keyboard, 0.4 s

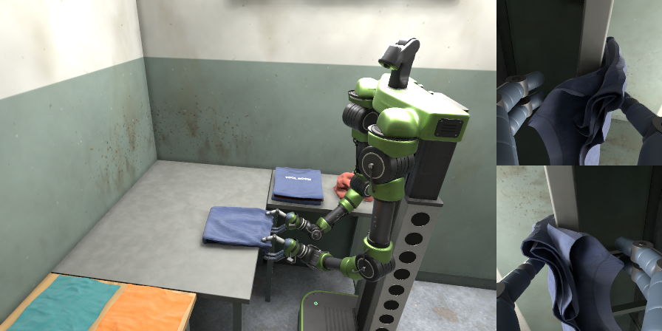R 121 959 1246, -98 14 14, 13 99 -4, 80, tips 0 -47 146, 12 47 147, -12 52 147. L 93 959 1055, -98 14 15, -14 -99 1, 72, tips 0 44 146, 12 -46 147, -12 -44 147. Base. Camera 1760, 1 46 89, 100 -2 0

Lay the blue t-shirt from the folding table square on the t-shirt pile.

R> a1 r5 x13 thumb 0 6 0 index 0 -5 0 middle 0 -4 0 L> a1 r6 x14 thumb 0 -6 0 index 0 6 0 middle 0 6 0
